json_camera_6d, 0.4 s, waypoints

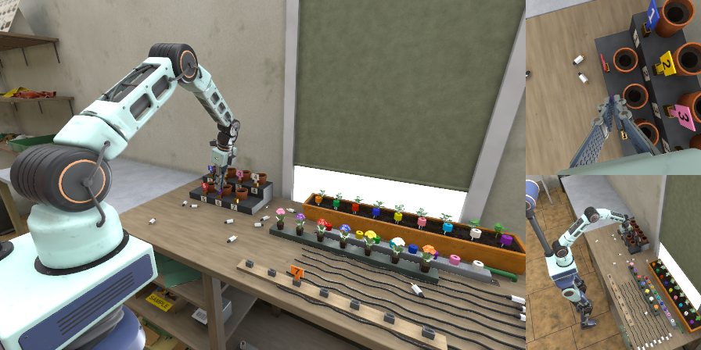R -192 45 1087, -22 84 50, 49 -35 80, 6. Base. Camera 516, -1 -94 -35
{"arm": {"position": [-0.192, 0.045, 1.087], "rotation": [-0.846, -0.419, 0.330, 0.486, -0.352, 0.800], "gripper": 0.006}, "base": [0.000, 0.000, 0.000]}

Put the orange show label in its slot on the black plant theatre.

{"arm": {"position": [-0.192, 0.039, 1.085], "rotation": [-0.846, -0.418, 0.330, 0.486, -0.352, 0.800], "gripper": 0.016}, "base": [0.000, 0.001, 0.000]}
